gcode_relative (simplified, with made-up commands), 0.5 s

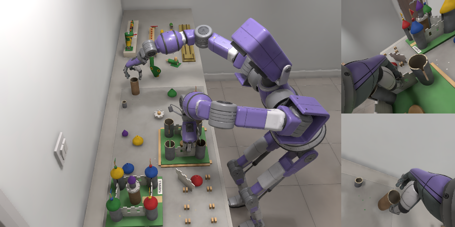R 626 -510 967, 0 0 -100, 87 -50 0, 56, tips 15 11 124, 23 82 126, 6 82 125, -10 41 66. L 464 32 916, 4 5 -100, -15 -99 -6, 0, tips 16 -39 125, 24 -52 126, 6 -53 125, -10 -43 56. Base. Camera 715 859 1976, -15 -70 -69, -97 23 -2

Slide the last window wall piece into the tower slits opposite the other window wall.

T1 G91 G1 X0.0 Y0.0 Z0.0 A0.0 B0.0 C0.0 S56.4
T2 G91 G1 X6.0 Y-1.1 Z2.6
